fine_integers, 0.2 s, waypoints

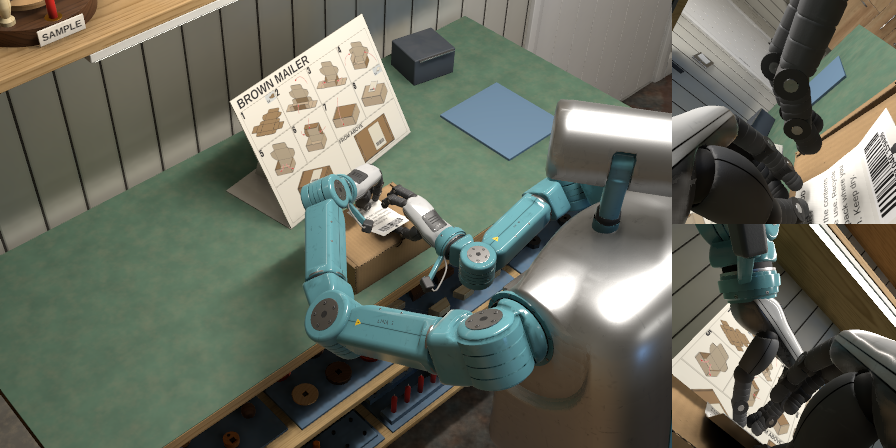R 556 -14 895, 82 -5 -58, 57 -4 82, 39, tips 16 17 124, 22 71 125, 5 71 125. L 633 -22 876, 18 -33 -93, -28 88 -37, 7, tips 15 -36 124, 21 -58 125, 4 -58 125. Base. Camera -419 965 2197, 55 -47 -69, -65 -76 -1
55557,-1404,89546,16870,15845,8216,3948,1557,1654,12393,2229,7106,12507,472,7098,12465,63257,-2195,87612,-4804,29224,-5463,688,1491,-3645,12407,2088,-5816,12522,386,-5849,12543,0,0,0

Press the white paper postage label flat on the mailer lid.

55914,-1448,89644,16874,15853,8212,6214,1557,54,12193,2171,7718,12465,373,7847,12495,63268,-2160,86485,-4804,29289,-5373,1971,1412,-2406,12601,2102,-5816,12524,387,-5884,12520,1,-9,0
